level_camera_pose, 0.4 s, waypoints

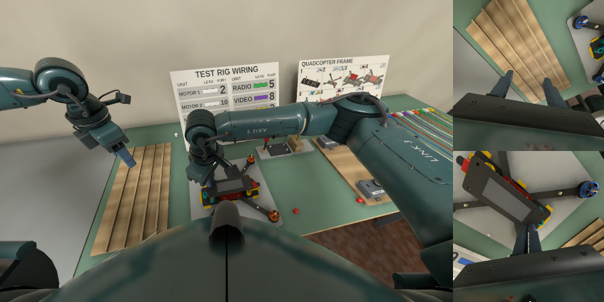R -52 406 241, 0 100 0, -45 0 -89, 5. L -286 322 269, 0 100 1, 81 1 -59, 62. Base. Head 0 48. Camera 471, 0 74 67, 100 0 0
R487602310500600500455500411005 L429580317500600501581501441062 B500500500 E500500

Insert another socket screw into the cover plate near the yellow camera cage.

R487601310500600500455500411020
